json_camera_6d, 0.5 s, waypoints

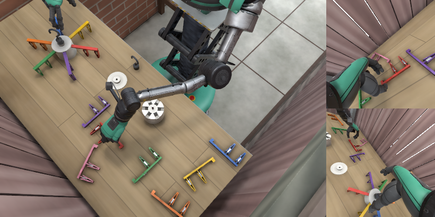R -371 -360 946, 0 36 93, -34 87 -34, 96, tips 15 -12 123, 24 105 124, 6 106 125, -10 40 66, -22 39 60. L -192 93 967, 1 34 94, 74 -63 22, 36, tips 15 -21 124, 24 -72 125, 6 -72 125, -10 -40 67, -21 -39 59. Base. Camera 1023, 0 -35 -94
{"right": {"position": [-0.371, -0.360, 0.946], "rotation": [0.940, 0.319, -0.122, -0.341, 0.875, -0.344], "gripper": 0.096, "thumb": [0.015, -0.012, 0.123], "index": [0.024, 0.105, 0.124], "middle": [0.006, 0.106, 0.125], "ring": [-0.010, 0.040, 0.066], "little": [-0.022, 0.039, 0.060]}, "left": {"position": [-0.192, 0.093, 0.967], "rotation": [-0.672, -0.693, 0.261, 0.740, -0.633, 0.225], "gripper": 0.036, "thumb": [0.015, -0.021, 0.124], "index": [0.024, -0.072, 0.125], "middle": [0.006, -0.072, 0.125], "ring": [-0.010, -0.040, 0.067], "little": [-0.021, -0.039, 0.059]}, "base": [0.000, 0.000, 0.000]}

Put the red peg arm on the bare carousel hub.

{"right": {"position": [-0.371, -0.359, 0.946], "rotation": [0.940, 0.318, -0.123, -0.341, 0.874, -0.345], "gripper": 0.096, "thumb": [0.015, -0.012, 0.123], "index": [0.024, 0.105, 0.124], "middle": [0.005, 0.106, 0.125], "ring": [-0.010, 0.040, 0.066], "little": [-0.021, 0.039, 0.060]}, "left": {"position": [-0.191, 0.116, 0.989], "rotation": [-0.711, -0.656, 0.255, 0.703, -0.668, 0.243], "gripper": 0.036, "thumb": [0.015, -0.021, 0.124], "index": [0.024, -0.072, 0.126], "middle": [0.007, -0.072, 0.125], "ring": [-0.010, -0.040, 0.067], "little": [-0.021, -0.039, 0.059]}, "base": [0.000, 0.000, 0.000]}
